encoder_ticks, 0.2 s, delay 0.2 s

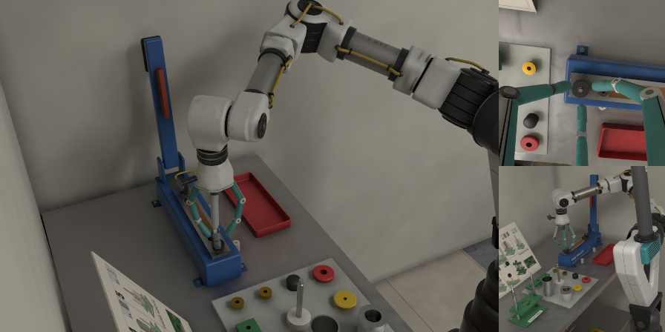R joints 123 51 -118 104 105 -80 161, 608 -280 114, 0 0 -100, -39 -92 0, 34, tips 0 -23 200, 20 12 200, -21 12 200. Torso joints 265. Base. Camera 916 564 918, -34 -75 -57, -91 42 -1
3451,2624,705,3233,3240,1141,3881,34,0,-23,200,20,12,200,-21,12,200,265,0,0,2048

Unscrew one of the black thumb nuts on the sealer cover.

3435,2625,698,3237,3228,1163,3935,34,0,-23,200,20,12,200,-21,12,200,265,0,0,2048
